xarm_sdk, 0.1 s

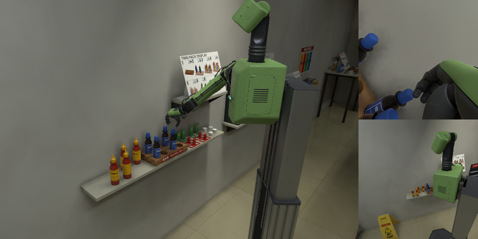R 378 -555 211, 4 -36 -93, 88 -42 20, 42, tips 15 18 124, 24 75 126, 6 76 126, -10 40 66. Base. Camera 353 1023 844, -1 -93 -36, -100 0 2
arm.set_servo_cartesian([378.3, -554.6, 210.5, 167.6, 17.7, 60.8])
arm.set_gripper_position(372)
arm.move_thumb(15.0, 18.5, 124.1)
arm.move_index(23.6, 75.4, 125.5)
arm.move_middle(5.9, 75.7, 125.6)
arm.move_ring(-9.8, 40.5, 65.6)
base.move(0.0, 0.0, 0.0)

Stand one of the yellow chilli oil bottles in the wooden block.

arm.set_servo_cartesian([384.2, -560.5, 214.1, 164.7, 12.4, 52.5])
arm.set_gripper_position(374)
arm.move_thumb(15.1, 18.9, 124.1)
arm.move_index(23.6, 75.3, 125.5)
arm.move_middle(5.8, 75.7, 125.6)
arm.move_ring(-9.9, 40.9, 65.8)
